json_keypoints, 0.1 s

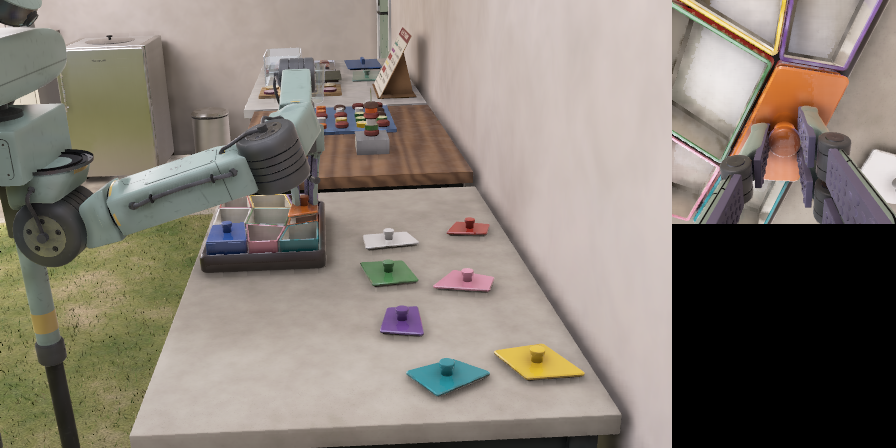R 587 361 919, 0 -1 -100, 90 43 0, 20. Base. Camera 712 -1125 1409, -4 94 -35, 100 3 -4
{"arm": {"points": [587.0, 361.6, 1039.1, 569.0, 352.3, 919.1, 604.9, 369.1, 919.0]}, "base": [0.0, 0.0, 0.000]}

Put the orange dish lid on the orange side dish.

{"arm": {"points": [587.0, 361.6, 1036.1, 577.6, 356.3, 916.1, 596.3, 365.1, 916.0]}, "base": [0.2, 0.3, 0.000]}
